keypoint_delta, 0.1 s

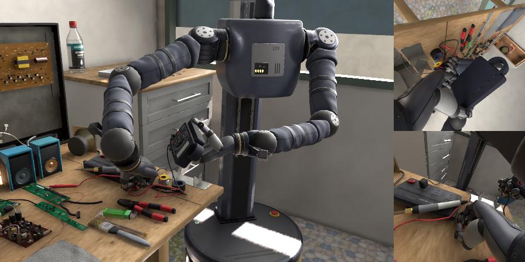R -168 446 830, -27 94 21, 61 0 79, 0, tips 18 41 108, 18 61 109, 7 43 74, -10 40 66, -22 39 60. L -25 296 848, -80 -60 -6, 59 -80 11, 77, tips 17 -3 126, 21 -96 126, 4 -94 125, -13 -89 121, -27 -91 109. Camera 1170, 1 32 95, 100 -2 0

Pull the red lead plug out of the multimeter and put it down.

R500500500t501505495i501492496m500500497r500500497l501500498 L500499500491513499509489502t502446490i500529501m500523497r500500500l500500500
